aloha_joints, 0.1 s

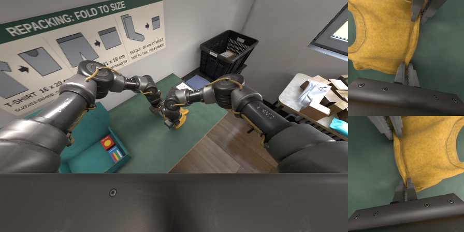R joints 74 -4 -112 76 -65 -22 125, 497 4 21, 19 -1 -98, 70 -70 14, 7. L joints 81 6 -127 65 -42 11 20, 579 84 21, 1 -19 -98, -70 70 -14, 8. Torso joints 831. Base. Head 0 57. Camera 118 0 714, 54 0 -84, 0 -100 0
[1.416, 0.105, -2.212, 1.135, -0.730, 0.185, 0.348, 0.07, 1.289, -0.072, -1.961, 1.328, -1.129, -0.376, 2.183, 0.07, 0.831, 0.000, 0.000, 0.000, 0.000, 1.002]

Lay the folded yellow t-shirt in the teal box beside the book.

[1.408, 0.094, -2.215, 1.112, -0.729, 0.196, 0.343, 0.06, 1.288, -0.068, -1.964, 1.319, -1.124, -0.372, 2.173, 0.06, 0.831, 0.000, 0.000, 0.000, 0.001, 1.001]
